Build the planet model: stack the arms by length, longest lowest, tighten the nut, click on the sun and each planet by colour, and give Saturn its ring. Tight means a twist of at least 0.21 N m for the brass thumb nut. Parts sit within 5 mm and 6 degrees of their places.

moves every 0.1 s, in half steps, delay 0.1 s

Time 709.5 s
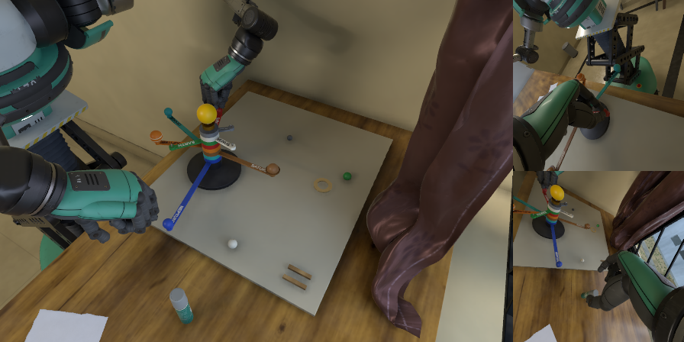C548 R451604316500600500587500549036t515512624i515582625m506543574r490540566l478539559e365605296 L475627422500600500594500533000t515460624i517448625m506456572r490460565l478461559e454574494

Lt500493498i501509497m500500497r500500497l501499498
Lt501492497i502510496m500500497l500499498
L500504500t501490497i502511496r500499498
L500506500t501489496i502512495
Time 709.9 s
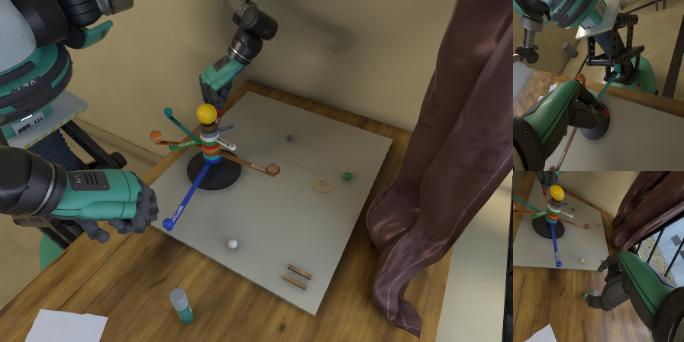C548 R451604316500600500587500549036t515512624i515582625m506543574r490540566l478539559e365605296 L475627422500600500594500533000t515460624i517450625m506456568r490459561l479460555e454574494

L500510500t501489496i502513495
L500512500t501487495i502514494
L501516502t501492497i501509496
L501520502t501494498i501506498m500500501
L503522501t501494498r500500501l500500501
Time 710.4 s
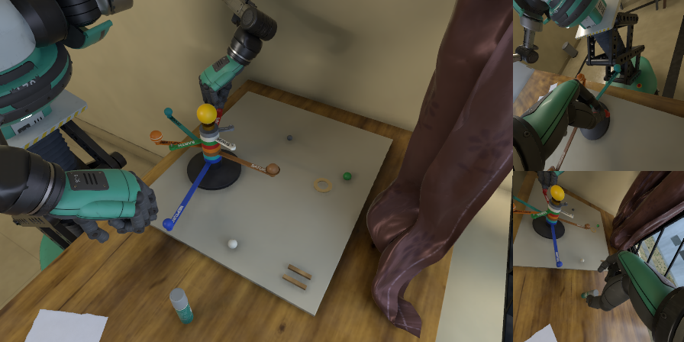C548 R451604316500600500587500549036t515512624i515582625m506543574r490540566l478539559e365605296 L475627422500600500594500533000t515460624i517450625m506456568r490459561l479460555e454574494

L503524501
Lm500500501
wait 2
L503510501
L503498501
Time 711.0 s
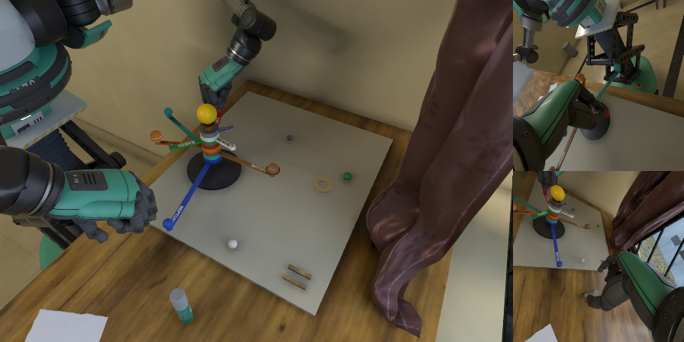C548 R450604316500600500587500549036t515512624i515582625m506543574r490540566l478539559e365605296 L475627422500600500594500533000t515461624i517450625m506456570r490459562l479460556e454574494

L503496501t500498499i499500499m500500501r500500501l500500501
Lt500506500i499491500m500500503r500500502l500500502
Lt500511501i498485500m500500504
Lt500511501i498485500r500500502l500500502
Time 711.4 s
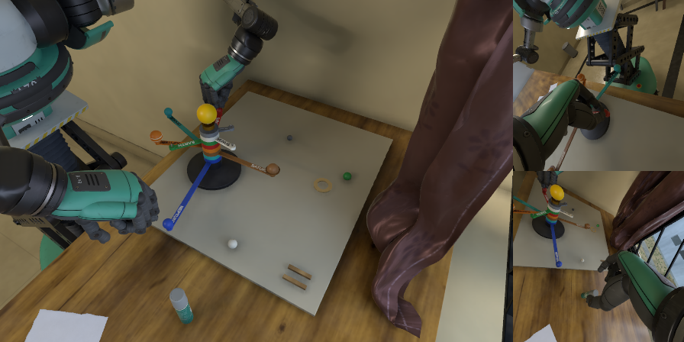C548 R451604316500600500587500549036t515512624i515582625m506543574r490540566l478539559e365605296 L475627422500600500594500533000t515464624i516445625m506456572r490459563l478460557e454574494

Li499491500r499500502
hold
Lr500501501l501501501
hold
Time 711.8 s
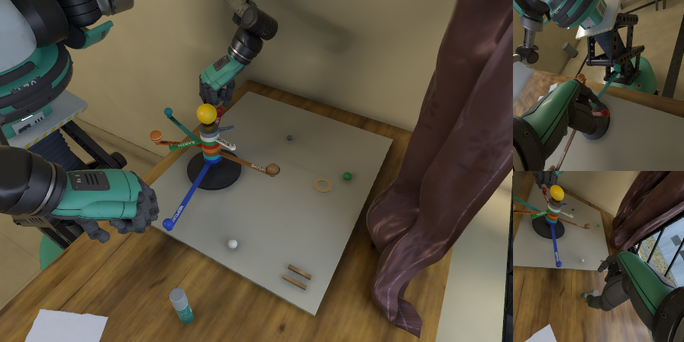C548 R451604316500600500587500549036t515512624i515582625m506543574r490540566l478539559e365605296 L475627422500600500594500533013t515473624i515434625m506456574r490460566l479461560e454574494

L500504500
L500510500
L498514501
L498512501
hold
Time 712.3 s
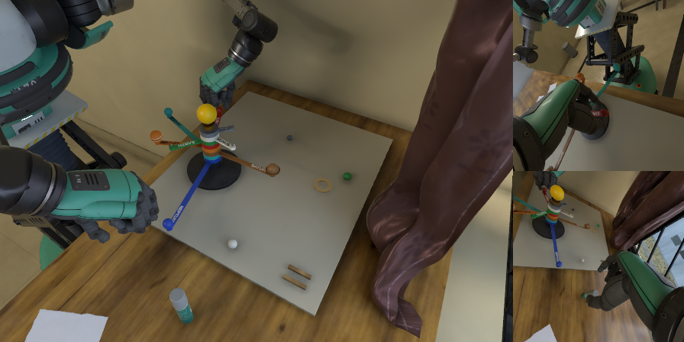C548 R451604316500600500587500549036t515512624i515582625m506543574r490540566l478539559e365605296 L475629422500600500594500533013t515473624i515434625m506456574r490460566l479461560e454575494

L500502500
Lt500497500i500501500
Lt500495500i500504500
Lt500495500
